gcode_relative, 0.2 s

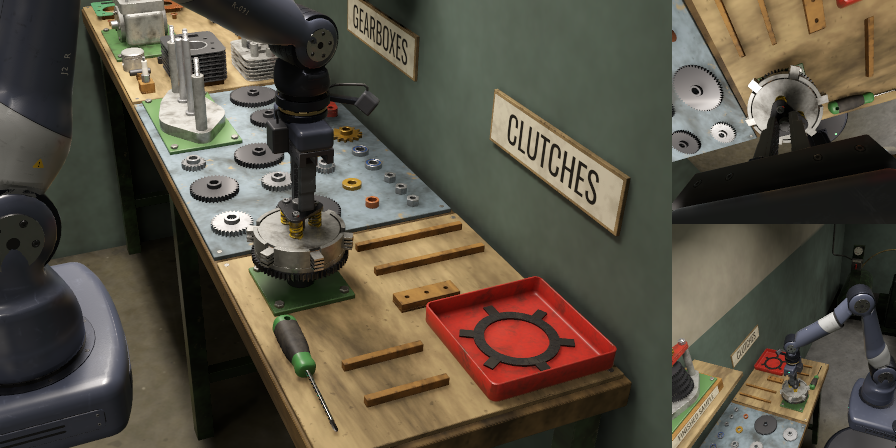R 447 99 141, -2 0 -100, -4 -100 0, 17. Base. Camera 83 -880 715, 33 79 -51, 92 -39 0

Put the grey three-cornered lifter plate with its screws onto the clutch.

G91 G1 X-1.0 Y-0.6 Z-0.7 A-0.3 B-0.4 C0.1 S27.1
